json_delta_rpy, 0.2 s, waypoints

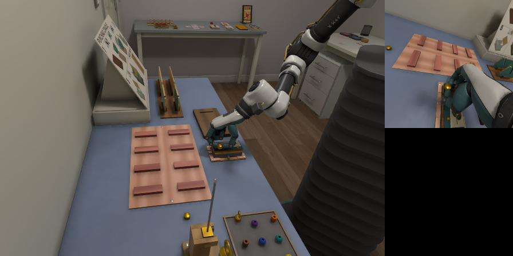R 310 -431 801, 25 11 -96, 42 -91 0, 4, tips 18 33 106, 18 59 107, 6 44 66, -10 42 59, -21 40 54. Base. Camera 892 -176 1310, -70 -44 -57, -56 82 5

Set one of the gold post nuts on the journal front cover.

{"arm": {"position": {"x": -0.3, "y": 0.0, "z": -3.4}, "rotation": {"roll": 0.0, "pitch": 0.1, "yaw": 0.0}, "grip": 0.00, "thumb": {"thumb_x": 0.0, "thumb_y": 2.5, "thumb_z": -1.0}, "index": {"index_x": 0.8, "index_y": -3.6, "index_z": -1.1}, "middle": {"middle_x": 0.0, "middle_y": 0.0, "middle_z": -1.0}, "ring": {"ring_x": -0.5, "ring_y": 0.0, "ring_z": -0.5}, "little": {"little_x": 0.0, "little_y": 0.9, "little_z": -0.9}}}
